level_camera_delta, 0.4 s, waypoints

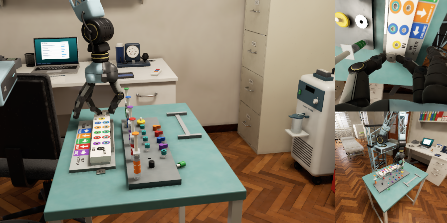R -233 405 1161, 0 100 0, -97 0 -22, 24, tips 0 -25 176, 30 99 174, 0 22 178, -30 102 173. Camera 466, 0 34 94, 100 1 0

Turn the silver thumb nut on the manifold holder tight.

R499500499500431500506t500496500i500501500m500504500r500500499
